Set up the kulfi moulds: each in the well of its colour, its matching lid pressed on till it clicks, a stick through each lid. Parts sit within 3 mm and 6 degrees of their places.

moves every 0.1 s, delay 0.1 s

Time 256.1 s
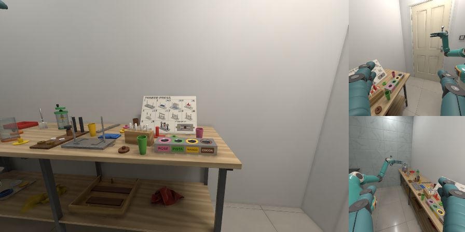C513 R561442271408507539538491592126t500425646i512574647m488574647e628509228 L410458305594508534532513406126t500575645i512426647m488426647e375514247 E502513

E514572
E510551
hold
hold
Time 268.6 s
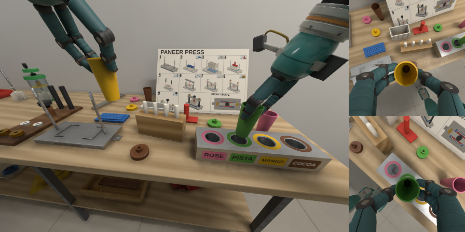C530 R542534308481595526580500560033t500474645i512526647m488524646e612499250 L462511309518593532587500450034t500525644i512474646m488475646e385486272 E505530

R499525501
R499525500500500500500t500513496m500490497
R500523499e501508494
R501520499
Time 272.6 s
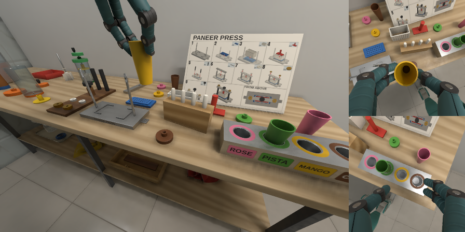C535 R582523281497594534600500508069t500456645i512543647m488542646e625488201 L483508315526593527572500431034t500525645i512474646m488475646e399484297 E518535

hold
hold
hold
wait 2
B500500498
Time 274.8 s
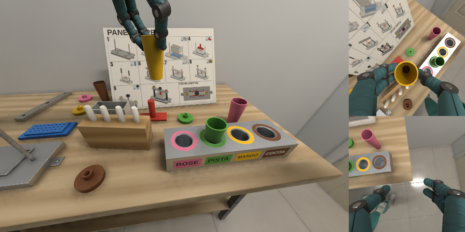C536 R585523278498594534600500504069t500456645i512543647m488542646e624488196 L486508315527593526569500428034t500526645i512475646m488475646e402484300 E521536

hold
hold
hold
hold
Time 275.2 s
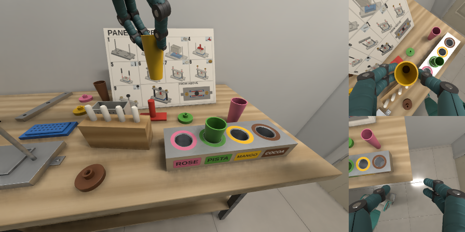C536 R585523278498594534600500504069t500456645i512543647m488542646e624488196 L486508315527593526569500428034t500526645i512475646m488475646e402484301 E521536

hold
hold
L511499496500503500500
L524498492500506500500
L535498489500508500500e530494511
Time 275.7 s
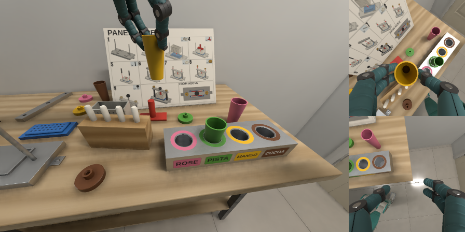C536 R585523278498594534600500504069t500456645i512543647m488542646e624488196 L488508315527593526568500427034t500526645i512475646m488475646e404484301 E521536

L541498487500510500500e533488512
L544501485500510500500
L544506485500510500500
L543512486500511499500
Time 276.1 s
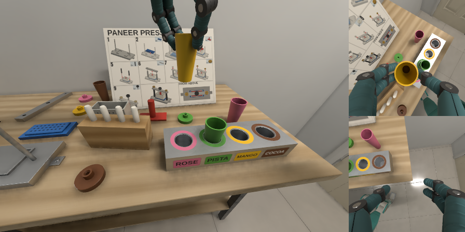C536 R585523278498594534600500504069t500456645i512543647m488542646e624488196 L505508309530593521557500418034t500526645i512475646m488475646e419481306 E521536

L541517487500510499500
L539522487500510500500
L537525488500510500500
L533529489500509499500
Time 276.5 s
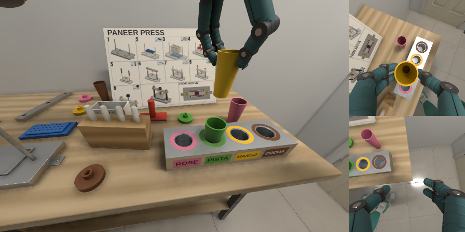C536 R585523278499594534600500504069t500456645i512543647m488542646e624488196 L524515303533593516544500410034t500526645i512475646m488475646e435485307 E521536

L528530491500507499500
L519527494500504499500
L510521497
L503512499
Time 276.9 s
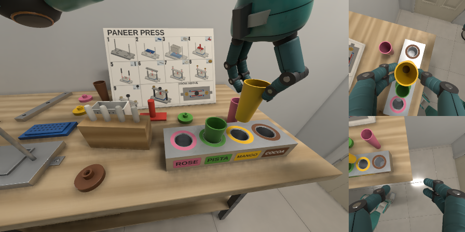C536 R585523278498594534600500504069t500456645i512543647m488542646e624488196 L536527298535593512534500406034t500526645i512475646m488475646e444491305 E521536

hold
hold
hold
L500510498501500501500
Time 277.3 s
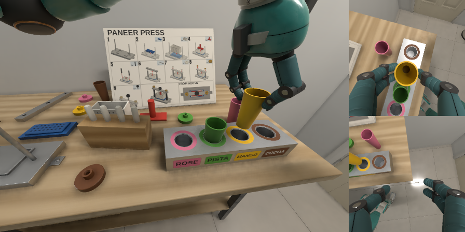C536 R585523278498594534600500504069t500456645i512543647m488542646e624488196 L537530298536593512534500406034t500526645i512475646m488475646e444493305 E521536

L499521496502500502500
L499527497
L500528499
L500526500
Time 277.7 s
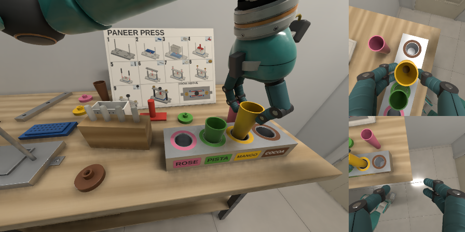C536 R585523278498594534600500504069t500456645i512543647m488542646e624488196 L537540297534593514534502406034t500526645i512475646m488475646e444496303 E521536

L499522500e497514495
L499513500e499509496
L500504500e500503498
hold
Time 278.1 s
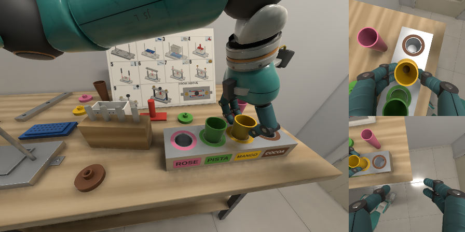C536 R585523278498594534600500504069t500456645i512543647m488542646e624488196 L537547297534593514534502406034t500526645i512475646m488475646e443501302 E521536

hold
Lt500488497i500510497m500510497
L500500500t500496499i500504499m500503499
Lt500501500i500499500m500499500
Lt500502500i500498500m500498500
Lt500503500i500497500m500497500
Lt500504500i500496500m500496500
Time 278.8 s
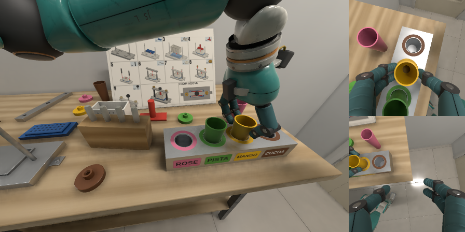C536 R585523278498594534600500504069t500456645i512543647m488542646e624488196 L537547297534593514534502406039t500528645i512472646m488473646e443501301 E521536

L500499500t500509500i500492500m500492500
Lt500507500
R499500501 Lt500503500i500497500m500497500
R494503508500499500500 L500499500t500508500i500491500m500491500
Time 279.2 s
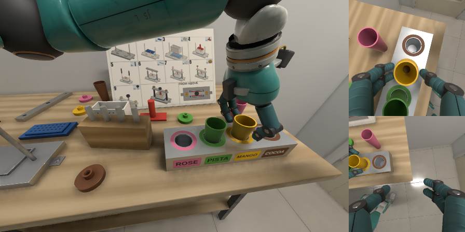C536 R585523278498594534600500504069t500456645i512543647m488542646e624488196 L536547297534593514534502406053t500536645i512466646m488466646e443501301 E521536

R486506516500498500500 L500496500t500508500m500491500
R479509525500497500500 L500485501
R474511532500496500500 L499472501
R471512535501495500500 L494463501
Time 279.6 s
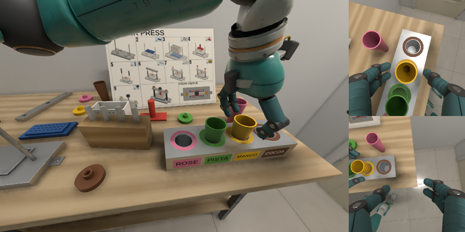C536 R578526287497594534600500508069t500456645i512543647m488542646e621492205 L536542297534593514534502406068t500543645i512458646m488458646e444500302 E521536

R470512535501495500500 L487461503
R470512535501495500500 L474470507500499500500
R470513536501495500500 L460481512500498500500
R470513535501495500500 L451493514500497499500
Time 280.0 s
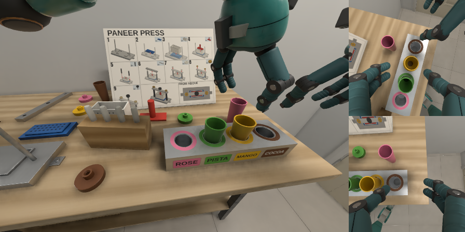C536 R564531302494594534599501515069t500456645i512543647m488542646e611497222 L528528299534593515535502406069t500544645i512458646m488457646e439491305 E521536

R470512535501495500500 L448499515500497499500e445502495
R471511534501496500500 L447503515500497500500
R474511531501496500500 L447505516500497500500
R480508523 L448505516500498499500
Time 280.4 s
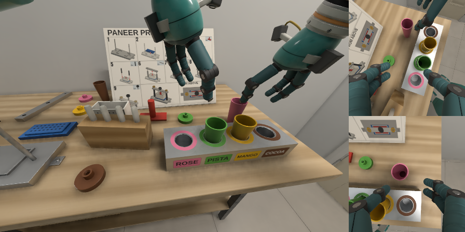C536 R551536318492594534597500522069t500456645i512543647m488542646e600500237 L505527306535592517539502408069t500544645i512458646m488457646e415491303 E521536

R487505515501498500500 L448505515500498499500
R494502508 L448504515500497500500
L448504515500497500500
R500500500500500500500 L448504515501498500500
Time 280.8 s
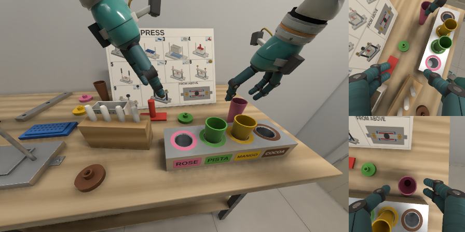C536 R546538324491594534597500525069t500456645i512543647m488542646e593500243 L482529313535592518543501410069t500544645i512458646m488457646e391487294 E521536

L448504515501498499500
L448504516500497499500
L448505517500497500500
L448505518500497500500
